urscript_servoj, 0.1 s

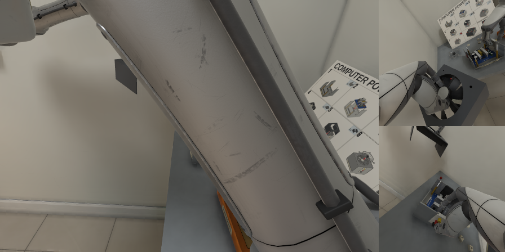R joints 6 43 -39 123 31 -58 11, 481 -188 80, 0 3 -100, 75 67 2, 28, tips 15 28 134, 26 73 135, 7 73 135, -11 44 71. L joints 22 44 -38 131 34 -77 29, 530 163 208, 0 0 -100, -83 56 1, 22, tips 14 -24 134, 16 -75 135, 7 -49 67, -11 -47 60. Torso joints 848. Base. Camera -1 -447 438, 69 52 -50, 63 -77 7
servoj([0.1119, 0.7522, -0.6827, 2.1416, 0.5389, -1.0101, 0.2002]) # right
rq_move(185) # right
set_thumb([0.015, 0.028, 0.134]) # right
set_index([0.026, 0.073, 0.135]) # right
set_middle([0.007, 0.073, 0.135]) # right
set_ring([-0.011, 0.044, 0.071]) # right
servoj([0.3898, 0.7678, -0.6696, 2.2842, 0.5953, -1.3475, 0.5052]) # left
rq_move(201) # left
set_thumb([0.014, -0.024, 0.134]) # left
set_index([0.016, -0.075, 0.135]) # left
set_middle([0.007, -0.049, 0.067]) # left
set_ring([-0.011, -0.047, 0.060]) # left
set_torso([0.848])
set_base([0.000, 0.000, 0.0000])

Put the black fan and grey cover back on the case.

servoj([0.1336, 0.7836, -0.6655, 2.2011, 0.5748, -1.0570, 0.2221]) # right
set_index([0.026, 0.074, 0.135]) # right
set_middle([0.007, 0.072, 0.135]) # right
servoj([0.3909, 0.7682, -0.6690, 2.2858, 0.5963, -1.3494, 0.5061]) # left
rq_move(238) # left
set_thumb([0.005, -0.053, 0.124]) # left
set_index([0.020, -0.048, 0.125]) # left
set_middle([0.007, -0.048, 0.068]) # left
set_base([0.000, 0.000, 0.0001])
